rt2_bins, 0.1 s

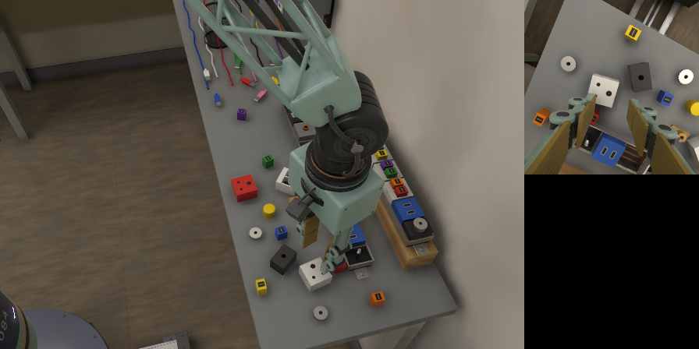R 745 -78 70, 1 1 -100, -33 94 1, 50. Base. Camera 532 -459 817, 16 60 -78, 97 -25 1

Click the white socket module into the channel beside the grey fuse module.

0 126 124 126 128 128 121 183 128 128 128
